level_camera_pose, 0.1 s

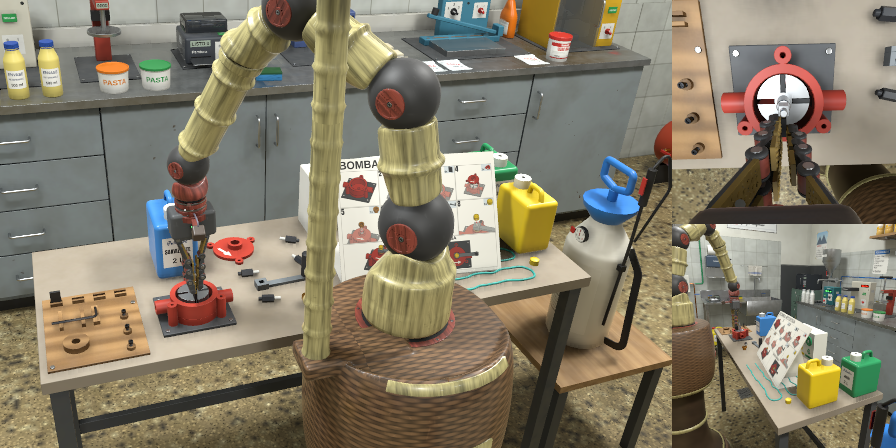R -249 911 1315, 1 100 0, 92 -1 38, 4. Base. Camera 1012, 3 50 87, 100 -6 0
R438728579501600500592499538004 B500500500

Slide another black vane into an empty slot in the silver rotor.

R438729579501600500592499538000
